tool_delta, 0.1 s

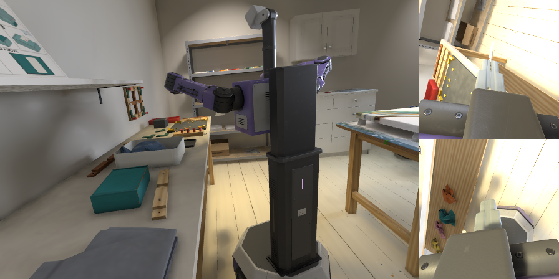R 292 187 1533, -43 89 16, 83 32 46, 0. L 74 169 1578, 28 53 80, 17 79 -59, 0. Base. Camera 363, -2 25 97, 100 9 0

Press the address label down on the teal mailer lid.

R500501500500500500501 L501500500500500500499 B438497568
